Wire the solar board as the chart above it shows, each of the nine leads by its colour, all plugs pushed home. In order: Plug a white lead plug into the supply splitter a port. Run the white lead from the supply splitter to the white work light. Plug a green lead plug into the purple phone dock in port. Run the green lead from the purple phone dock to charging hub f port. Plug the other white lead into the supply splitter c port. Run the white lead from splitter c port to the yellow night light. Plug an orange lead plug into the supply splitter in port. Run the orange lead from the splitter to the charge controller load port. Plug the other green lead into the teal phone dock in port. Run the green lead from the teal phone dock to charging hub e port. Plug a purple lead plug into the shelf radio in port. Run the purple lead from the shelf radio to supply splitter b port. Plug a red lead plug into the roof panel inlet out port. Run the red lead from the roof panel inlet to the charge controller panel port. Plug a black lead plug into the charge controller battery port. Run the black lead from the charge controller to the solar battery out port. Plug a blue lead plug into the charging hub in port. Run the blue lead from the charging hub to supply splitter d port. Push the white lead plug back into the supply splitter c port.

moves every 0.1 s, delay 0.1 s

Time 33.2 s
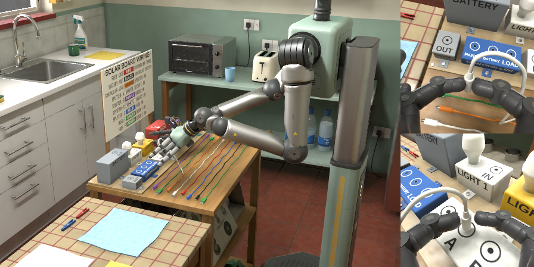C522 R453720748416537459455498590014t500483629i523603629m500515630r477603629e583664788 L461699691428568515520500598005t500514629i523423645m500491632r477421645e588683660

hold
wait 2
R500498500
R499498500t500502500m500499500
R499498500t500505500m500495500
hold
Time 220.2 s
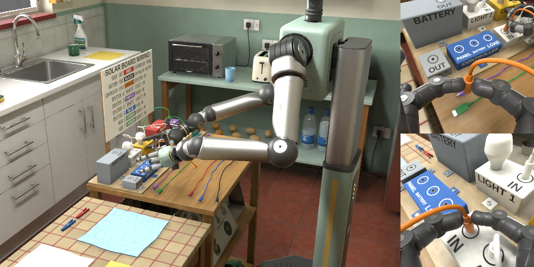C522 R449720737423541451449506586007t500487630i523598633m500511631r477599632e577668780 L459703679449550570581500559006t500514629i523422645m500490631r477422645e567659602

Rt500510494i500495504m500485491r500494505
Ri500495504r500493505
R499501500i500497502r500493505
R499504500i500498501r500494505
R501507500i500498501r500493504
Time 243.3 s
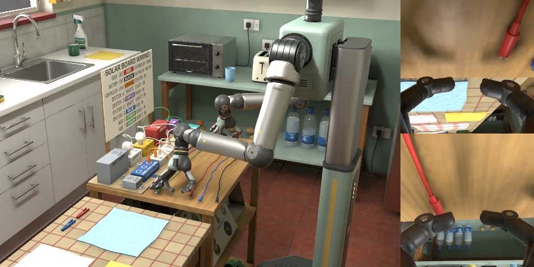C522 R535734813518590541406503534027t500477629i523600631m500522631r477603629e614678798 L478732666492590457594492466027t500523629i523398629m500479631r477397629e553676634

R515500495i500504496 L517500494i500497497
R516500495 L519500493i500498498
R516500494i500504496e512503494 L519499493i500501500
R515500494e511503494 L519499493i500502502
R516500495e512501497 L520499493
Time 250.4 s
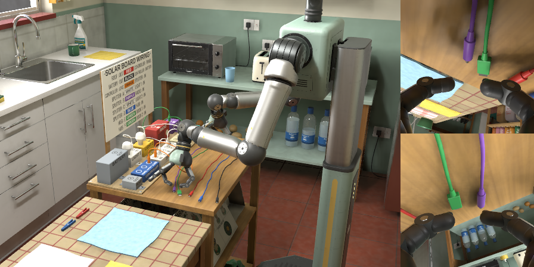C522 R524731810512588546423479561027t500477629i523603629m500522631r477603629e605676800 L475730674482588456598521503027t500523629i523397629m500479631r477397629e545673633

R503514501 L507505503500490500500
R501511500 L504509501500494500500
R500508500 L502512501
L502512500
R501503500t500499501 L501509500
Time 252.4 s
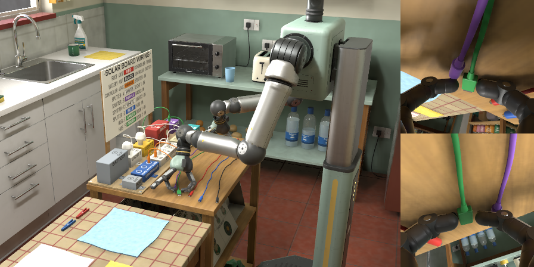C522 R526738810512588545422480560017t500481628i523603629m500516631r477603629e607676800 L478736675489588454596521516017t500518628i523397629m500484629r477397629e545675638

Rt500503501m500495500 Lt500497500m500504501
Rt500503501m500499500 Lt500497500
Rt500499500i500499501m500497498r500499501 Lt500501500m500499501
Rt500501500i500494505m500495497r500494505 Lt500499499i500502502m500502500r500502502
Li500505505m500503500r500505504
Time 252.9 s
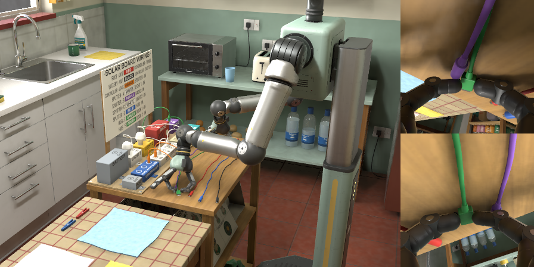C522 R526738810512588546422480559012t500483628i523603629m500513631r477603629e607676800 L478736675489588454596521516012t500516629i523397629m500487629r477397629e545675638

Ri500494505m500495498r500494505 Lt500498499i500506505m500503500r500506505
Ri500494505r500494505 Li500507505r500506505
R501502501i500494505r500494505 Li500506505r500506505
R501501501i500493505r500493505 L501501500i500507505r500506505
R501500502i500497502r500496502 L501500500i500507504r500507505
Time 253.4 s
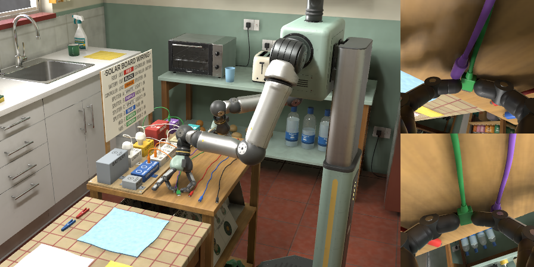C522 R526738810512588546422479559011t500483627i523594636m500512630r477594636e607676800 L478737675489588454596521516012t500516628i523405635m500487628r477404635e545675638

R501498502 L501498500i500503502m500503500r500506504
R501497501t500502500i500499501r500498501 L501497500i500503502
R501495500i500498501r500495503 L501495500i500505503m500503499r500504502
R502493500i500499500m500498499r500497502 L502493500i500503501m500502500r500502501
R502492500i500503498r500501500 L502491500i500500499
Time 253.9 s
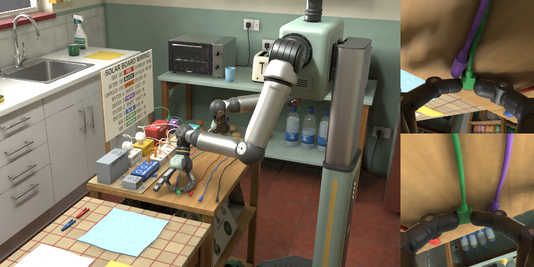C522 R526737810512588546422479559010t500482628i523590639m500511630r477588640e608676801 L478736676489588454597520516011t500516628i523412640m500488629r477412640e545675637

R501490500i500501499r500503498 L501490500i500497498r500498499
R501487500 L500487500t500498500i500496498m500503499r500497498
R501486500i500501499r500502499 L500486500
R501490500i500500499 L501490500
Lr500498499
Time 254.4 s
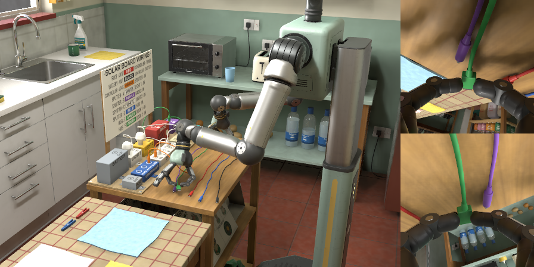C522 R526731810511588546422479559010t500483628i523590639m500511630r477590639e608676801 L478730676489588454597520516010t500516629i523410639m500488630r477411639e545674636

Rr500502498
Rm500498499r500503497
R503499499t500503499i500501500m500496499r500503498 L503498499t500497499i500499499m500504498
R513496496501500503500t500505497i500499502m500493497r500497502 L513495495501500503500t500495497i500502501m500507496r500503501
R524492493502500506500t500506497i500496503m500492496r500493504e527502508 L524492490502500507500t500494497i500505503m500509495r500505503
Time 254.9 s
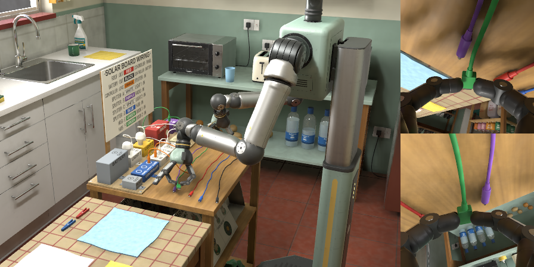C522 R526730810512588546422479559010t500483628i523590638m500511631r477593637e608676801 L478729675489588454597520516010t500516629i523410639m500488630r477409638e545674635

R533489490503500509500i500493504m500491495r500495503 L533489487503500510500i500507504r500507504
R536487489504500511500t500507497i500495503m500490495r500494503 L536487486504499511500i500507504r500507504
R534486489505500512500t500508496i500495503m500488494r500493504 L534487487504499512500i500507504r500507504
R530486490505500513500t500509495i500494503m500486492 L530487489504500513500t500492496i500506503m500511494r500506503
R519484493504500513500t500510494i500496502m500484490r500494503 L519486493504500512500t500491495m500513493
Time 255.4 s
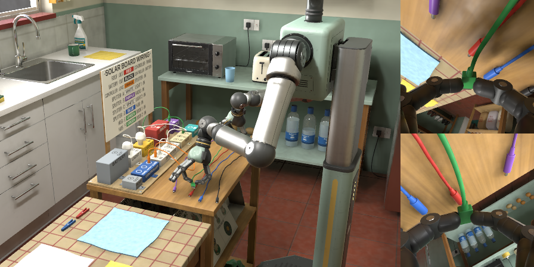C522 R542724805496585552427462557010t500484629i523585642m500511631r477585642e627673812 L494723669473587459591537518010t500516629i523418643m500488630r477417643e551665614

R508481496504500512500t500511494i500497501m500482489r500496502 L509484497504500510500t500490494m500515491r500503501
R501480498504501512500t500512493i500497501m500481487r500497501 L502482501504500510500t500489493m500516490
R496479500504500511500m500482488r500498501 L499482502504500510500t500492495i500502501m500512493r500502501
R483482504506498505500t500508495i500497501m500487492r500497501 L493485504502502508500t500493496m500509495
R468488508508497498500t500506496m500490494r500498501 L486490507500504506500
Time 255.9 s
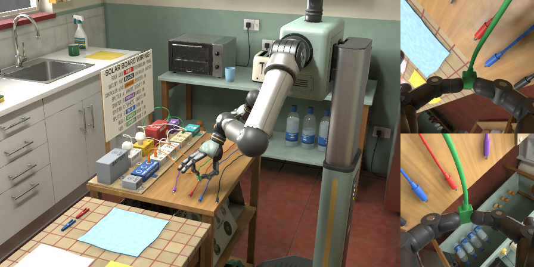C522 R546713803476577559439441553010t500484629i523578645m500511632r477578645e627661828 L499714668454582466582554521010t500516630i523422645m500488630r477422645e542649602

R457489512508497494500r500499500 L473497513495507503500
R455489515506497493500 L461504516490510499500
R455488517504497493500t500507496i500501500m500489493 L458507518488512496500m500510495r500499500
R455487519503498493500t500508495m500487492r500501500 L460506517487512494500t500491494i500499500m500512493
R456486519501498492500t500509495m500485491 L462505515488511493500t500490494m500514492
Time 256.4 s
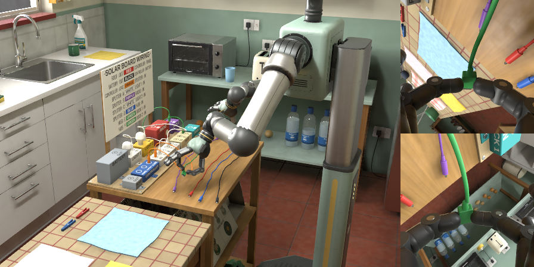C522 R523707810479572566431441542010t500484629i523577645m500511632r477577645e610665822 L482714675447577464582557502010t500516630i523423646m500488630r477423646e536655610

R456486519499497491500t500511494m500483489 L463505514489511492500t500489493m500515491
R456489518497497490500t500512493m500481488 L465505513490511491500t500488492m500517489r500500499
R456492516495496489500t500513492m500480486 L466505512491511489500t500487491i500500499m500519488
R461498511493494488500 L468505511493511488500
R467504506491492488500 L469504510494511487500
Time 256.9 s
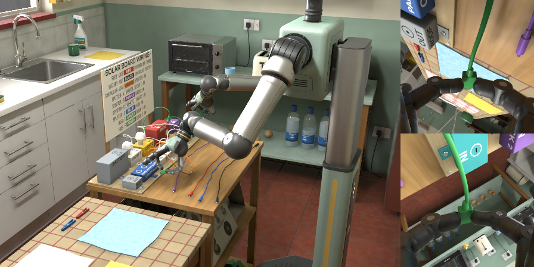C522 R499701820491577563419457540010t500484629i523578645m500511632r477578645e590665810 L461717682452577458588540473010t500516630i523422645m500489630r477423645e533665628

R475511500490491488500 L471503509495511487500
R482517495490490489500 L473501507497511486500
R487525491490489489500 L476500505499511486500
R492530490491490490500 L480500503501510487500
R497528490493492492500 L485499501502508489500t500488492i500501501m500516490r500501501
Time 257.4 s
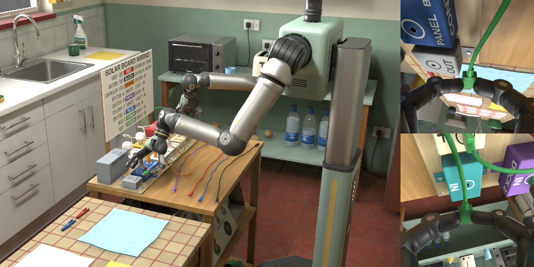C522 R485710819501588547406485530010t500484629i523578645m500511632r477578645e574660798 L445719686466585460587513453010t500516630i523422645m500489630r477422645e530670647

R500521493495494494500m500478485 L491499500503506492500t500487491m500517489
R501511496497496497500t500512494i500499500m500480487 L497498500t500488492m500516490
R502503499t500508496m500486491r500499500 L501498499500501499500t500491494i500501501m500511494r500501501
Rt500507497m500488493 Lt500493496i500501500m500508496r500501500
hold
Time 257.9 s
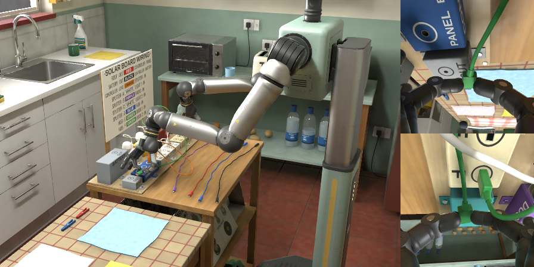C522 R484720816506591540402497521010t500484629i523577645m500511632r477577645e570658795 L440719686474590466583503445010t500516630i523423645m500489630r477423645e529670654

Lt500493495
Rr500501500 Li500499500r500499500
L500498500
R502498501
hold
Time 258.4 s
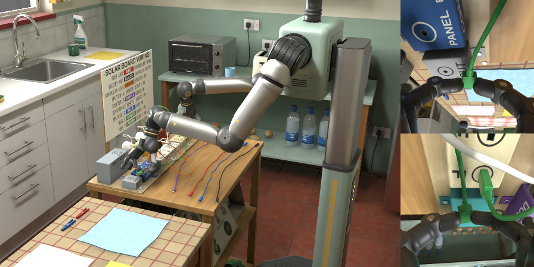C522 R484720816506591540402497521010t500484630i523577645m500511632r477578645e570659795 L440719686474590466583503445010t500516630i523423645m500488630r477423645e529670654

hold
hold
R503503499500502500500 L500502502499500500500
R505508499500504499500 L498506503497501500500
R506510499499505498500 L496507504497501500500
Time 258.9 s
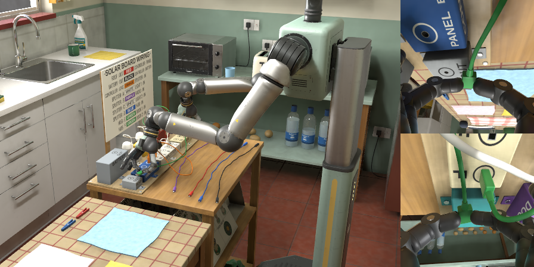C522 R484720816506591540403497523010t500484630i523577645m500511632r477578645e570659795 L440720687474590465583503445010t500516630i523423646m500488630r477423646e528670654

R505509499499504498500 L497507503497501500500
R504508499499502499500 L499507502
R503507500500501500500i500501500 L501506500t500495497m500507496
R502504501t500505497i500507497m500492495r500507497 L502503500t500498499m500502499
R502501501t500502498i500517491m500498497r500514492 Lt500501500m500499500
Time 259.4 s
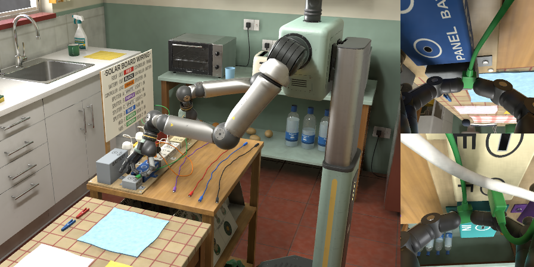C522 R486726815511592539404500529010t500484630i523579645m500511632r477578645e569658793 L438724688473588462583500444010t500516630i523423646m500488630r477423646e525668655

Rt500500499m500503498r500523485
Ri500516489m500504499r500518487 Lt500502500m500499500
Ri500512490r500512491 Lt500502500m500498500
Ri500511490r500505495 Lt500503500m500498500
Ri500511490 Lt500502500i500498499m500498500r500498499
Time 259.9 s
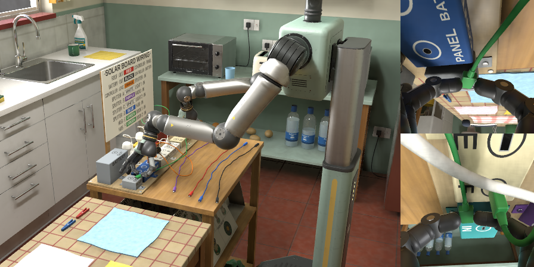C522 R486726816511592539404500529013t500484629i523598634m500515631r477601630e569658794 L438725688473589462583501444013t500517630i523423646m500487630r477423646e525668655

R500499500499500500500 L501499501501500500500t500501500i500491495r500491495
R500501501497496502500i500510490r500503497 L503501504507500497500t500499500i500486492m500499500r500486492
R499504502495493504500i500511489r500504496 L505503506512499494500i500484491r500486492
R500505501496495503500r500506495 L505504506508499495500i500488493r500488493
R499504500i500509492m500499500 L503504504i500493495r500492495
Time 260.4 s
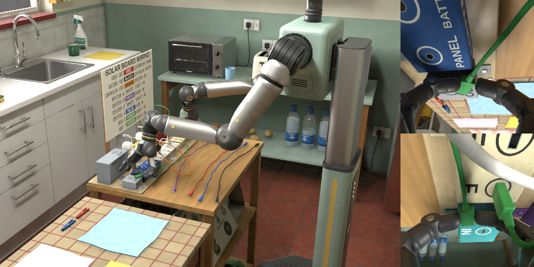C522 R487727816506594535403498523014t500484628i523600630m500515631r477599632e571660795 L439726690478594472583503445015t500518629i523407637m500485630r477409638e528670658

R498503500t500500501r500506494 L501503502i500495496r500493495
Ri500508493r500505495 Li500496497r500495496
Ri500509491r500506494 Li500493494r500496496
Rr500507493 Li500496497m500499501
Li500498498r500497497
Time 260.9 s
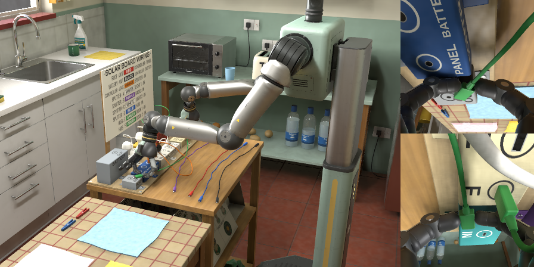C522 R487728816504594535403496523014t500483629i523602630m500515631r477600632e573661795 L440727690479594472583502445015t500517629i523400632m500485630r477401633e528670660

Rr500508492 Lr500498498
Ri500509490 Li500498498r500498498
Rm500498500r500508491 L500501501
Lm500498501r500495496
Rt500501499i500510489r500508491 Lm500498501
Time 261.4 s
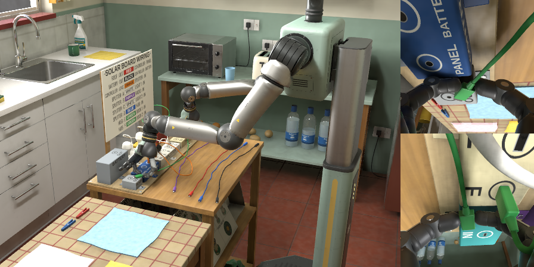C522 R487728816505594535403496523014t500483629i523602629m500515631r477600631e573661795 L440727691479594472583502445015t500517629i523401632m500485630r477404635e528670660

Ri500510489m500499499
Ri500511488r500509490
Ri500510489r500509490
Rr500509490 Lm500498502r500496496
Ri500510489r500509489
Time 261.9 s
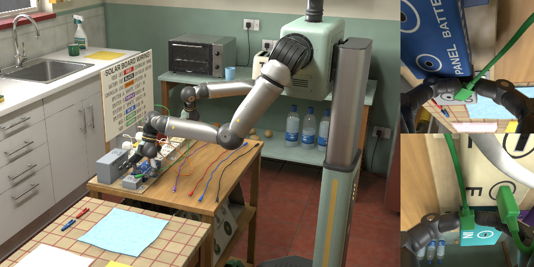C522 R487728816505594535403496523013t500484629i523603629m500515631r477601631e573661795 L440727690479594472583502445015t500517630i523400632m500485630r477401633e528670660

R497500500r500510488 L500501501500503500500
R498500499499498499500r500511487 L501501501499509499500m500497502r500495495
R499500498i500510489r500511486 L502501500498514498500
Rr500512485 L503502501498515497500r500494494
Rr500512485 L504502501498515497500r500497497
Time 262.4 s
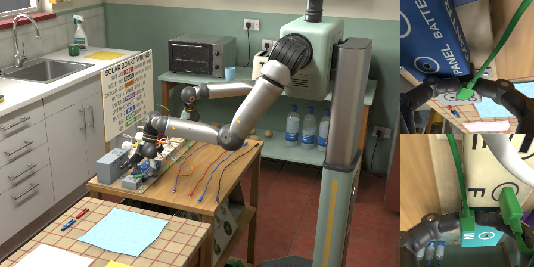C522 R488729816505594534403497522013t500484629i523606626m500515630r477603629e574662795 L440727690477594474575500433015t500517630i523400632m500484630r477401633e529671658

Ri500506493r500511486 L505502502498515497500r500498498
Rt500502499i500498502m500496498r500502498 L505503503498512498500t500496499m500503500r500496497
Rt500505497i500494506m500491495r500497503 Lt500495500m500505500
R497499500500498499500t500509495i500492507m500486492r500494505 L506503504499503499500m500505500
R499500500t500511494i500492507m500483490r500493506 Lt500498499m500503499
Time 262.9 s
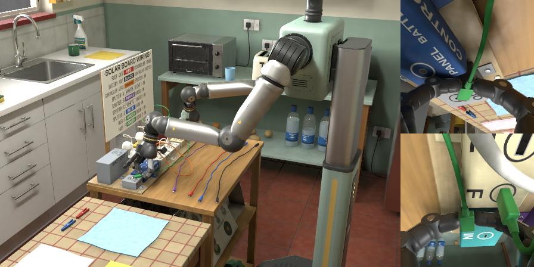C522 R487728815505594534403497522012t500484628i523604628m500514630r477601631e574662795 L439727690475594476562497422011t500515629i523400631m500487630r477401632e530671657

Rt500512493i500491507m500481489r500493506 Lt500494495i500501500m500510494r500501500
Rt500513493i500493505m500481488 Lt500489491i500504503m500518488r500504503
R502500501i500495504r500492506 L505501503t500487491i500507505m500519487r500506505
R503499501m500481488r500492506 L505499503t500485491i500508506m500520487r500505504
R503495501m500480488 L505495502i500508507r500504503
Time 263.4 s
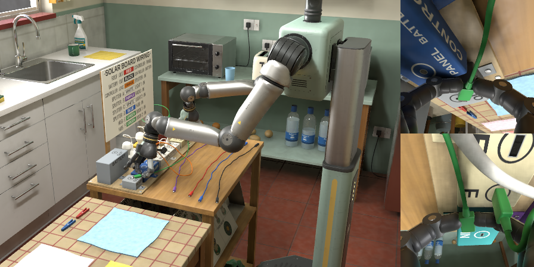C522 R486728815504594535402497521009t500486628i523589640m500513629r477596635e573661795 L439726690475594476562497421010t500515630i523401633m500488630r477406637e530671657

R504489501 L505489502t500485490i500509507m500520486
R503483501t500511494i500499500m500482490 L505482502r500503502
R502477500t500508496i500498501m500487494r500498501 L503477500
R501480499t500506498i500497502m500491496 L501480499t500486491i500503502m500518488r500502501
R501490500i500495503 Lt500490493i500502501m500513492r500502501
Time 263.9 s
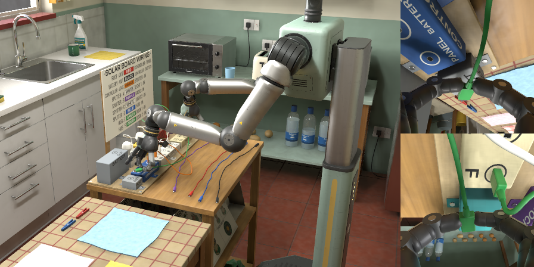C522 R487720816505594534402498521010t500485628i523588640m500513630r477587641e574662794 L441719691475594476561496421009t500515630i523410639m500488631r477411640e531672659

R500497500t500506497i500496502m500490495 L500497500t500492495m500509495r500503502
Ri500499500 Li500501501r500504502
R501499500i500499500 Li500503502
Ri500497501r500505497 Lr500501501
Li500501500m500510494r500503501
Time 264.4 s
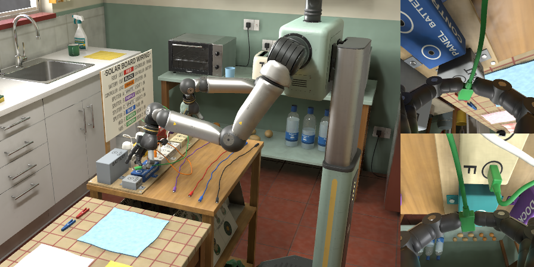C522 R487718815506594534402498521010t500485629i523584642m500513630r477584643e573662794 L440717691475594476561495421010t500515630i523413641m500488631r477416642e531672659

R502499499i500496502 L503498500
Ri500496502 Li500500499r500500499
Li500503502r500502501
Li500505503r500504502
hold
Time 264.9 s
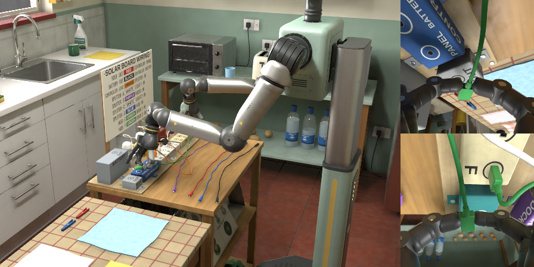C522 R487718815506594534402498521010t500485629i523578645m500513630r477589640e573662794 L441717691475594476561495421010t500515630i523415642m500488631r477418643e531672659

R501497500 L501496500i500502501r500503501
R502486500 L501484500
R502474500500501501500 L502471501501499500500
R505473498498503503500 L510470503504495501500
R509477495497506506500 L517475505508491502500
